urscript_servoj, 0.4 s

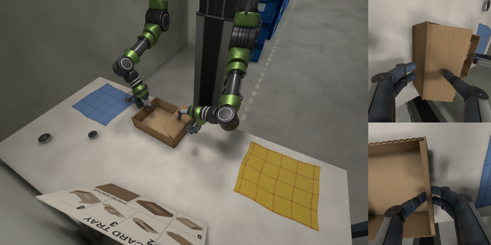R joints -10 13 68 40 -78 92, 530 -75 65, 0 -1 -100, 1 -100 1, 4, tips 0 -11 143, 12 10 145, -12 10 145. L joints 18 19 52 69 -101 66, 528 182 99, 1 -57 -82, 0 -82 57, 53, tips 0 36 146, 12 -34 147, -12 -34 147. Torso joints 792. Base. Camera 947 469 693, -54 -37 -76, -55 83 -2
servoj([-0.1672, 0.2310, 1.1910, 0.7014, -1.3546, 1.5988]) # right
rq_move(248) # right
set_thumb([0.000, -0.011, 0.143]) # right
set_index([0.012, 0.010, 0.145]) # right
set_middle([-0.012, 0.010, 0.145]) # right
servoj([0.3154, 0.3257, 0.9155, 1.2083, -1.7634, 1.1565]) # left
rq_move(148) # left
set_thumb([0.000, 0.036, 0.146]) # left
set_index([0.012, -0.034, 0.147]) # left
set_middle([-0.012, -0.034, 0.147]) # left
set_torso([0.792])
set_base([0.000, 0.000, 0.0000])

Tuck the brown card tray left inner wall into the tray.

servoj([-0.1676, 0.2324, 1.1848, 0.7037, -1.3512, 1.5964]) # right
rq_move(255) # right
set_thumb([0.000, 0.008, 0.134]) # right
set_index([0.012, -0.006, 0.138]) # right
set_middle([-0.012, -0.006, 0.137]) # right
servoj([0.2759, 0.3118, 0.9161, 1.1956, -1.7102, 1.1467]) # left
rq_move(159) # left
set_thumb([0.000, 0.032, 0.145]) # left
set_index([0.012, -0.030, 0.146]) # left
set_middle([-0.012, -0.030, 0.146]) # left
set_base([0.000, 0.000, -0.0002])
